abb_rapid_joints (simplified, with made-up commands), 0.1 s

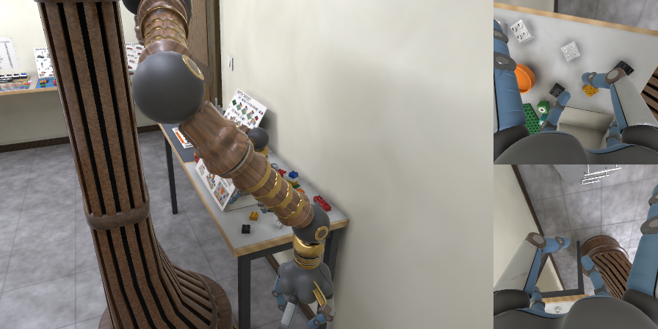R joints 106 82 -140 98 70 -42 -121, 256 -690 118, 0 0 -100, -59 81 0, 41, tips 0 -31 179, 146 0 157, 0 30 179, -145 0 159. L joints 28 12 -88 92 9 -86 115, 422 -135 69, 10 -8 -99, -59 -81 1, 40, tips 0 30 179, 144 0 159, 0 -30 178, -143 0 161. Torso joints 613. Base. Camera -112 -1227 864, 34 82 -45, 92 -38 0
T_ROB_R: MoveAbsJ [105.8,82.4,-140.5,97.7,69.6,-42.5,-121.4], v10, fine, tool0;
T_ROB_R: g_MoveTo 41.2;
T_ROB_R: Set_thumb [0.0,-30.6,179.2];
T_ROB_R: Set_index [146.1,0.0,157.4];
T_ROB_R: Set_middle [-0.1,30.2,179.0];
T_ROB_R: Set_ring [-144.5,0.3,159.0];
T_ROB_L: MoveAbsJ [28.2,11.7,-88.3,92.4,8.8,-85.5,114.9], v10, fine, tool0;
T_ROB_L: g_MoveTo 40.5;
T_ROB_L: Set_thumb [0.0,29.9,178.9];
T_ROB_L: Set_index [144.0,0.0,159.4];
T_ROB_L: Set_middle [0.2,-30.2,178.5];
T_ROB_L: Set_ring [-142.7,0.1,160.5];
Set_torso [613.4];
Set_base [0.0,0.0,0.0];

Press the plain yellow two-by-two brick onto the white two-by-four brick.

T_ROB_R: MoveAbsJ [105.7,82.4,-140.5,97.7,69.5,-42.5,-121.3], v10, fine, tool0;
T_ROB_R: g_MoveTo 41.6;
T_ROB_R: Set_thumb [0.0,-31.4,179.2];
T_ROB_R: Set_index [146.3,0.0,157.1];
T_ROB_R: Set_middle [0.4,30.5,178.9];
T_ROB_R: Set_ring [-146.1,0.3,157.6];
T_ROB_L: MoveAbsJ [30.9,10.2,-90.1,92.4,9.4,-90.0,112.3], v200, fine, tool0;
T_ROB_L: g_MoveTo 40.3;
T_ROB_L: Set_thumb [0.0,29.7,178.8];
T_ROB_L: Set_index [146.6,0.0,156.9];
T_ROB_L: Set_middle [0.2,-29.7,178.6];
T_ROB_L: Set_ring [-146.5,0.1,156.9];
